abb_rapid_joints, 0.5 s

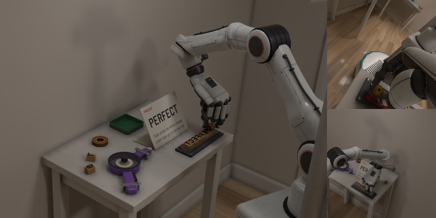R joints -5 42 74 -53 122 122, 597 -16 51, 0 1 -100, -92 -38 -1, 0, tips 5 51 176, 38 79 178, 10 64 99, -14 59 88, -31 57 80. Torso joints 418. Camera -776 1041 993, 76 -47 -46, -50 -87 6
MoveAbsJ [-4.5,42.5,74.2,-52.5,122.1,121.6], vmax, fine, tool0;
g_MoveTo 0.0;
Set_thumb [5.5,50.5,176.4];
Set_index [37.5,79.1,177.6];
Set_middle [9.5,63.9,98.8];
Set_ring [-14.3,59.1,88.0];
Set_little [-30.7,57.2,79.8];
Set_torso [418.3];

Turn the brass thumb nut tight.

Set_thumb [24.2,60.5,172.1];
Set_index [27.5,69.6,172.4];
Set_middle [9.5,63.9,98.0];
Set_ring [-14.4,59.1,87.7];
Set_little [-30.2,57.2,79.9];
